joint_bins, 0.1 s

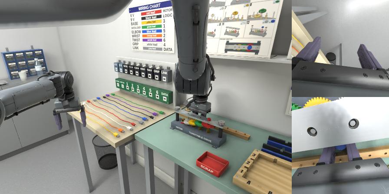R joints 20 10 29 53 3 -75 24, 469 -494 796, 0 0 -100, 84 54 0, 31. L joints 11 -4 -17 80 2 -92 16, 481 108 876, 0 0 -100, 0 100 0, 94. Torso joints 588. Base. Camera -295 -109 1261, 93 -15 -35, -18 -98 -5

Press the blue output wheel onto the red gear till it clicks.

123 126 129 142 127 119 126 0 128 128 128 128 128 128 128 255 128 128 128 128
